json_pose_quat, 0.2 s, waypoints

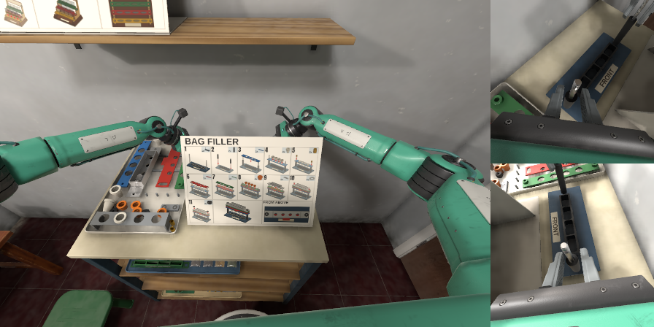R 717 -134 102, 10 71 -70, 99 -13 1, 27. L 742 115 102, 30 -65 -70, -91 -41 -1, 27. Base. Camera 138 -7 627, 69 -6 -72, -8 -100 0
{"right": {"position": [0.717, -0.134, 0.102], "rotation": [0.252, -0.692, -0.610, -0.293], "gripper": 0.027}, "left": {"position": [0.742, 0.115, 0.102], "rotation": [0.206, 0.774, -0.503, 0.325], "gripper": 0.027}, "base": [0.000, 0.000, 0.000]}

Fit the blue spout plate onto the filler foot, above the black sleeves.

{"right": {"position": [0.716, -0.136, 0.140], "rotation": [0.251, -0.694, -0.608, -0.291]}, "left": {"position": [0.743, 0.117, 0.142], "rotation": [0.205, 0.773, -0.505, 0.324]}}
